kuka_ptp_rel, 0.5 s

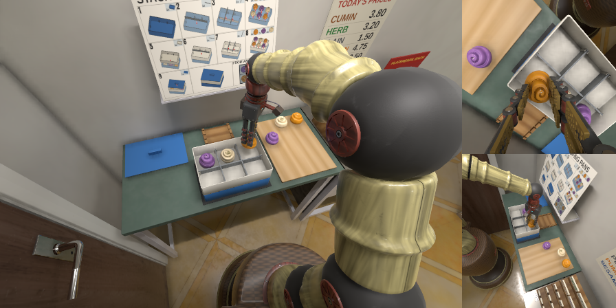R joints -10 2 25 92 3 63 -51, 540 101 180, -6 3 -100, -86 50 6, 36. Torso joints 60. Base. Camera 48 190 771, 57 -2 -82, -3 -100 0

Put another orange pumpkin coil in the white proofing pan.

PTP_REL {A1 -0.28, A2 1.07, A3 3.39, A4 2.37, A5 -0.60, A6 -7.84, A7 0.36}
GRIP(68.4)
